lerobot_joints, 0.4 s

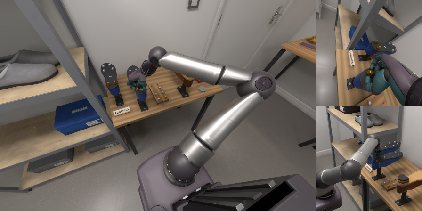R joints 74 55 106 108 -47 56 -9, 473 38 168, 0 -1 -100, 68 73 -1, 13, tips 18 27 107, 18 66 108, 6 43 74, -9 40 66, -21 39 59. Torso joints 508. Base. Camera 10 122 626, 56 -25 -79, -40 -91 0
{"j1.pos": 74.4, "j2.pos": 55.0, "j3.pos": 106.2, "j4.pos": 108.3, "j5.pos": -47.0, "j6.pos": 55.9, "j7.pos": -8.7, "grip.pos": 13, "thumb_x.pos": 17.7, "thumb_y.pos": 27.2, "thumb_z.pos": 106.7, "index_x.pos": 17.6, "index_y.pos": 66.3, "index_z.pos": 107.6, "middle_x.pos": 5.9, "middle_y.pos": 43.1, "middle_z.pos": 74.0, "ring_x.pos": -9.5, "ring_y.pos": 39.6, "ring_z.pos": 65.6, "little_x.pos": -21.4, "little_y.pos": 39.0, "little_z.pos": 59.1, "t1.pos": 507.7, "forward.pos": 0.0, "left.pos": 0.0, "turn_left.pos": 0.0}

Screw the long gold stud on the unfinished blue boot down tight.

{"j1.pos": 69.4, "j2.pos": 63.4, "j3.pos": 107.2, "j4.pos": 103.2, "j5.pos": -45.2, "j6.pos": 64.8, "j7.pos": -24.8, "grip.pos": 4, "thumb_x.pos": 17.7, "thumb_y.pos": 31.9, "thumb_z.pos": 105.8, "index_x.pos": 18.7, "index_y.pos": 58.2, "index_z.pos": 107.8, "middle_x.pos": 5.8, "middle_y.pos": 43.3, "middle_z.pos": 73.5, "ring_x.pos": -9.5, "ring_y.pos": 39.6, "ring_z.pos": 66.0, "little_x.pos": -21.2, "little_y.pos": 39.3, "little_z.pos": 59.3, "t1.pos": 508.4, "forward.pos": 0.0, "left.pos": -0.1, "turn_left.pos": 0.0}
